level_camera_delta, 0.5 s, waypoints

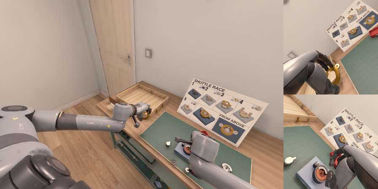R 265 544 308, 4 100 5, 52 -7 85, 4, tips 18 31 107, 25 59 108, 6 44 74, -13 40 67. L 20 498 481, 17 94 30, -66 33 -67, 52, tips 16 -12 124, 27 -80 125, 6 -80 125, -14 -43 57. Camera 1439, 0 57 82, 100 0 0

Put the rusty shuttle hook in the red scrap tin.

R499513501492502504501t500501501i500502500m500500501r500500500 L471514521503496505485t502490500i500504500m500506499r500499500
